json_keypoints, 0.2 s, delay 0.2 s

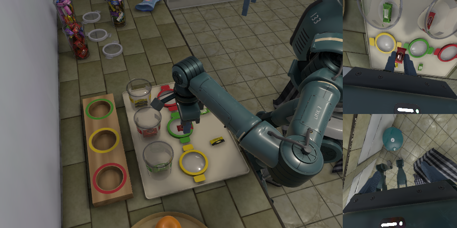R 371 -190 194, 0 0 -100, 0 -100 0, 110. L 344 448 130, -1 0 -100, 64 -77 -1, 22. Base. Camera 146 897 772, 31 -56 -77, -88 -48 0
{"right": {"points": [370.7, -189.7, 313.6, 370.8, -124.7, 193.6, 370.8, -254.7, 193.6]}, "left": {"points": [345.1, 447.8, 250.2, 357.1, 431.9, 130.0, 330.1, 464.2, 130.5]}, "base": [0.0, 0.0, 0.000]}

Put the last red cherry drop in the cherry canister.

{"right": {"points": [370.9, -189.7, 313.6, 370.9, -124.7, 193.6, 370.8, -254.7, 193.5]}, "left": {"points": [441.3, 454.7, 260.9, 451.4, 442.2, 140.7, 428.5, 467.8, 141.0]}, "base": [0.0, -0.1, 0.000]}
